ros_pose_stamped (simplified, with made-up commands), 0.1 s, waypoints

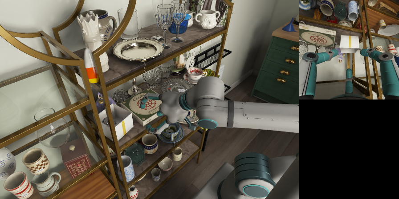R 414 108 200, 70 23 -67, 5 93 37, 79, tips 0 -49 179, 43 25 179, -43 25 178. Camera -19 480 754, 59 -50 -64, -67 -74 -4
pose: {position: {x: 0.4140, y: 0.1079, z: 0.2004}, orientation: {x: 0.097, y: 0.909, z: 0.165, w: 0.370}}
gripper: {position: 0.0794}
thumb: {thumb_x: 0.0000, thumb_y: -0.0494, thumb_z: 0.1788}
index: {index_x: 0.0432, index_y: 0.0247, index_z: 0.1787}
middle: {middle_x: -0.0428, middle_y: 0.0246, middle_z: 0.1784}

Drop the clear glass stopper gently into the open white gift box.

finished: true
